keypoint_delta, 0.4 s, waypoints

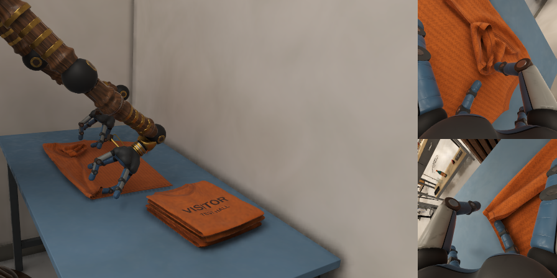R -364 637 1409, -68 60 -43, 50 80 33, 53, tips 0 -35 179, 146 0 158, 0 38 180, -146 0 158. L -542 635 1889, -50 80 -32, -68 -59 -43, 50, tips 0 35 179, 146 0 157, 0 -35 179, -146 0 158. Base. Camera 1489, 2 30 96, 100 -7 0

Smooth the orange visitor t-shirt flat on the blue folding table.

R507474505508524505524520515t500499500i500500500m500499501r501500500 L506478505511518506525510514t500500501i500500500m500499500r500500500 B500500500
